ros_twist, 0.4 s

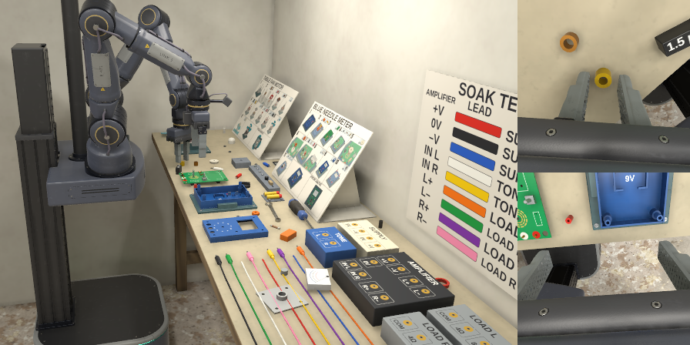R 322 -300 168, 0 0 -100, 0 -100 0, 110. L 321 27 29, 0 1 -100, -82 -57 0, 29. Base. Camera 34 -1835 646, 28 90 -34, 96 -29 3

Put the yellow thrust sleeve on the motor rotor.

right_twist: {linear: {x: -0.001, y: 0.000, z: 0.000}, angular: {x: 0.00, y: 0.00, z: 0.00}}
right_gripper: {position: 0.110}
left_twist: {linear: {x: 0.000, y: 0.000, z: -0.015}, angular: {x: -0.01, y: 0.00, z: 0.00}}
left_gripper: {position: 0.029}
cmd_vel: {linear: {x: 0.000, y: 0.000}, angular: {z: 0.000}}
